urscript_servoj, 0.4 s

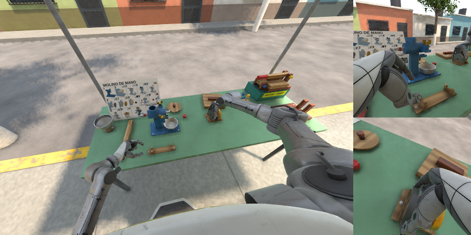R joints 44 52 -59 64 78 -42 25, 711 -425 55, -21 28 -94, 97 -5 -24, 62, tips 10 -3 134, 16 104 136, 7 47 81, -11 44 72. L joints -12 19 -18 124 42 -42 13, 478 122 122, 17 -67 -72, -93 13 -34, 20, tips 14 -25 134, 17 -76 135, 7 -47 80, -10 -43 71. Torso joints 822. Base. Head -12 49. Camera 131 -17 758, 64 -13 -75, -20 -98 0
servoj([0.7695, 0.9090, -1.0251, 1.1116, 1.3678, -0.7401, 0.4281]) # right
rq_move(102) # right
set_thumb([0.010, -0.003, 0.134]) # right
set_index([0.016, 0.104, 0.136]) # right
set_middle([0.007, 0.047, 0.081]) # right
set_ring([-0.011, 0.044, 0.072]) # right
servoj([-0.2169, 0.3347, -0.3130, 2.1728, 0.7299, -0.7307, 0.2200]) # left
rq_move(207) # left
set_thumb([0.014, -0.025, 0.134]) # left
set_index([0.017, -0.076, 0.135]) # left
set_middle([0.007, -0.047, 0.080]) # left
set_ring([-0.010, -0.043, 0.071]) # left
set_torso([0.822])
set_base([0.000, 0.000, 0.0000])
set_head([-0.2013, 0.8516])

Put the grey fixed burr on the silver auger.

servoj([0.7695, 0.9075, -1.0252, 1.1102, 1.3664, -0.7391, 0.4283]) # right
rq_move(166) # right
set_thumb([0.011, 0.009, 0.134]) # right
set_index([0.016, 0.093, 0.136]) # right
set_middle([0.007, 0.047, 0.080]) # right
set_ring([-0.012, 0.044, 0.071]) # right
rq_move(206) # left
set_index([0.016, -0.075, 0.135]) # left
set_ring([-0.011, -0.043, 0.071]) # left
set_base([0.000, 0.000, 0.0003])
set_head([-0.2001, 0.8525])
